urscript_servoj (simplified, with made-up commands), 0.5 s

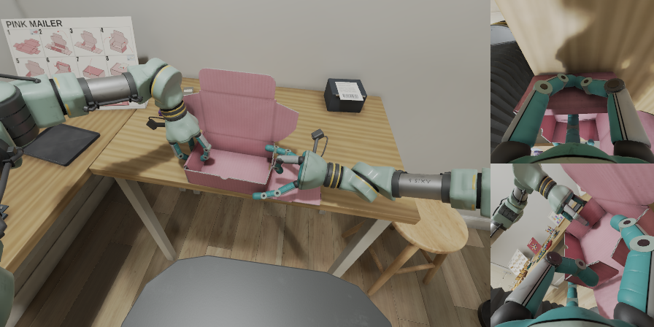R joints 77 36 -114 94 -128 -38 27, 508 21 892, 16 99 -3, 17 -6 -98, 108, tips 0 27 98, 65 31 147, -76 44 144. L joints 88 41 -99 85 -108 87 39, 552 220 833, -1 -17 -98, 93 37 -7, 10, tips 0 11 142, 5 3 144, -20 -9 145. Torso joints 305. Base. Head 8 48. Camera 100 10 1338, 66 9 -74, 14 -99 0
right: servoj([1.3385, 0.6349, -1.9834, 1.6424, -2.2292, -0.6578, 0.4787])
right: rq_move(61)
right: set_thumb([0.000, 0.027, 0.098])
right: set_index([0.065, 0.031, 0.147])
right: set_middle([-0.076, 0.044, 0.144])
left: servoj([1.5373, 0.7074, -1.7231, 1.4812, -1.8900, 1.5239, 0.6835])
left: rq_move(237)
left: set_thumb([0.000, 0.011, 0.142])
left: set_index([0.005, 0.003, 0.144])
left: set_middle([-0.020, -0.009, 0.145])
set_torso([0.305])
set_base([0.000, 0.000, 0.0000])
set_head([0.1404, 0.8395])

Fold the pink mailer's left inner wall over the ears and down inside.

right: servoj([1.3347, 0.6310, -1.9909, 1.6321, -2.2226, -0.6631, 0.5041])
right: rq_move(40)
right: set_thumb([0.000, 0.028, 0.100])
right: set_index([0.073, 0.050, 0.141])
left: servoj([1.5414, 0.7027, -1.7300, 1.4755, -1.8868, 1.5365, 0.6718])
left: rq_move(229)
left: set_thumb([0.000, -0.004, 0.133])
left: set_index([-0.024, 0.014, 0.120])
left: set_middle([0.012, 0.007, 0.125])
set_base([0.000, 0.000, 0.0002])
